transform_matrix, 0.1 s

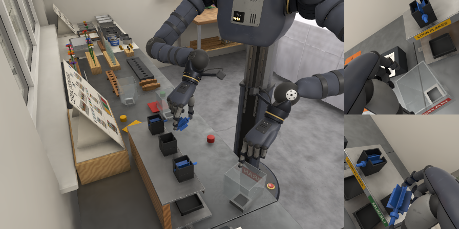R 546 -4 274, 9 0 -100, 100 1 9, 52, tips 15 0 125, 15 91 126, 6 45 62, -10 42 56, -22 42 51. L 514 247 219, 0 0 -100, -97 24 0, 65, tips 15 7 124, 15 -102 125, 6 -43 74, -10 -40 66, -21 -39 60. Base. Camera 1151 461 819, -63 -54 -56, -62 78 -5
right matrix: -0.009 0.996 0.087 0.546 1.000 0.009 0.001 -0.004 0.001 0.087 -0.996 0.274; gripper: 0.052; thumb: 0.015 0.000 0.125; index: 0.015 0.091 0.126; middle: 0.006 0.045 0.062; ring: -0.010 0.042 0.056; little: -0.022 0.042 0.051
left matrix: -0.243 -0.970 0.001 0.514 -0.970 0.243 0.003 0.247 -0.003 -0.001 -1.000 0.219; gripper: 0.065; thumb: 0.015 0.007 0.124; index: 0.015 -0.102 0.125; middle: 0.006 -0.043 0.074; ring: -0.010 -0.040 0.066; little: -0.021 -0.039 0.060
base: 0.000 0.000 0.000

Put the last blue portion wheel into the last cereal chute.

right matrix: 0.242 0.969 0.048 0.567 0.970 -0.242 -0.008 -0.017 0.004 0.049 -0.999 0.279; gripper: 0.037; thumb: 0.015 0.015 0.125; index: 0.015 0.076 0.126; ring: -0.011 0.043 0.056; little: -0.021 0.041 0.051
left matrix: -0.243 -0.970 0.001 0.514 -0.970 0.243 0.002 0.248 -0.003 0.000 -1.000 0.219
base: 0.000 0.000 0.001
